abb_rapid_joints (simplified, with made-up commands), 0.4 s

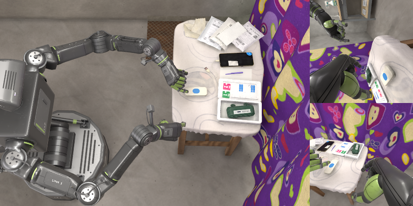R joints 85 22 -66 76 -117 64 -112, 650 -15 135, 6 55 -83, 99 -10 1, 45, tips 15 6 124, 15 87 125, 6 44 74, -10 41 66, -21 39 60. L joints 67 33 -41 73 77 -57 -84, 701 186 113, 80 2 -60, -3 100 -1, 50, tips 15 -3 125, 15 -91 126, 6 -44 74, -10 -41 65, -22 -39 59. Torso joints 155. Camera 640 -531 1610, -5 38 -92, 100 4 -3
T_ROB_R: MoveAbsJ [84.6,22.5,-65.7,75.8,-117.5,64.3,-111.7], v10, fine, tool0;
T_ROB_R: g_MoveTo 44.7;
T_ROB_R: Set_thumb [15.2,5.7,124.2];
T_ROB_R: Set_index [15.0,87.3,125.3];
T_ROB_R: Set_middle [6.1,43.6,74.2];
T_ROB_R: Set_ring [-10.0,40.5,66.3];
T_ROB_R: Set_little [-21.0,38.7,60.0];
T_ROB_L: MoveAbsJ [67.4,33.1,-41.0,73.3,76.7,-56.8,-83.9], v10, fine, tool0;
T_ROB_L: g_MoveTo 50.1;
T_ROB_L: Set_thumb [14.9,-2.6,125.2];
T_ROB_L: Set_index [14.8,-91.5,126.2];
T_ROB_L: Set_middle [6.0,-43.8,73.8];
T_ROB_L: Set_ring [-9.8,-40.5,64.9];
T_ROB_L: Set_little [-21.6,-39.4,58.9];
Set_torso [154.7];

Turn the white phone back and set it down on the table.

T_ROB_R: MoveAbsJ [84.6,22.4,-65.7,75.6,-117.5,64.3,-111.7], v10, fine, tool0;
T_ROB_R: Set_thumb [15.3,5.6,124.3];
T_ROB_R: Set_index [15.3,87.5,125.4];
T_ROB_R: Set_middle [6.1,43.6,74.1];
T_ROB_R: Set_ring [-10.1,40.6,65.8];
T_ROB_R: Set_little [-20.7,38.6,60.0];
T_ROB_L: MoveAbsJ [67.5,35.5,-40.4,78.9,76.2,-58.9,-79.5], v80, fine, tool0;
T_ROB_L: g_MoveTo 54.6;
T_ROB_L: Set_thumb [14.8,1.1,124.8];
T_ROB_L: Set_index [14.6,-94.4,125.9];
T_ROB_L: Set_middle [6.0,-43.9,74.5];
T_ROB_L: Set_ring [-9.8,-40.4,66.4];
T_ROB_L: Set_little [-21.4,-39.5,59.5];
